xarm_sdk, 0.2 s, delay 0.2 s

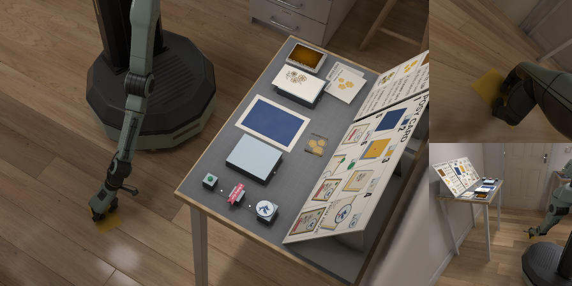R 377 -466 -2, -5 0 -100, 13 -99 0, 7, tips 23 37 129, 24 74 130, 8 52 90, -13 49 80. Base. Camera 1451 -676 2079, -45 32 -84, 57 82 1
arm.set_servo_cartesian([377.0, -466.4, -1.7, -179.8, 2.6, 7.5])
arm.set_gripper_position(51)
arm.move_thumb(22.6, 37.1, 128.8)
arm.move_index(23.9, 73.9, 129.5)
arm.move_middle(7.9, 52.3, 89.9)
arm.move_ring(-13.4, 48.5, 79.7)
base.move(0.0, 0.0, 0.0)

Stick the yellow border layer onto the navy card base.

arm.set_servo_cartesian([373.2, -474.4, -3.8, -179.6, 2.8, 7.4])
arm.set_gripper_position(55)
arm.move_thumb(22.3, 37.9, 128.2)
arm.move_index(22.9, 77.3, 132.1)
arm.move_middle(7.6, 52.0, 89.2)
arm.move_ring(-13.4, 48.5, 79.6)
base.move(-0.1, 0.0, 0.0)
